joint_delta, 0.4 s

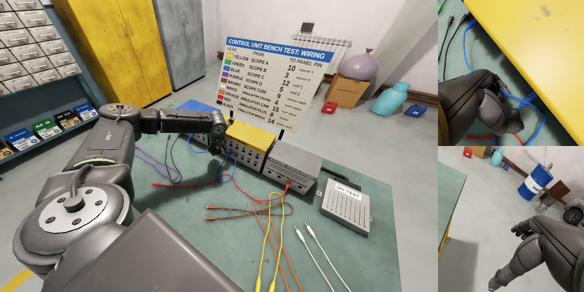R joints 38 114 -58 125 59 -42 69, 380 -486 187, 2 5 -100, 87 -50 0, 81, tips 13 -10 103, 18 89 104, 3 90 105, -11 90 102, -24 88 86. L joints 74 60 -93 96 72 -72 132, 518 296 62, 12 -55 -83, -4 -84 54, 16, tips 14 -20 91, 14 -60 92, 6 -37 64, -8 -33 54, -18 -34 49. Torso joints 733. Base. Head 35 46. Camera 119 46 605, 57 40 -72, 57 -82 0

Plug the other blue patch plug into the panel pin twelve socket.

R499498501499498499501500t500500500i500500500r500500500 L675595356674526439422499t500500500i498499500m499501499r500500501l500500501 B500500500 E499500
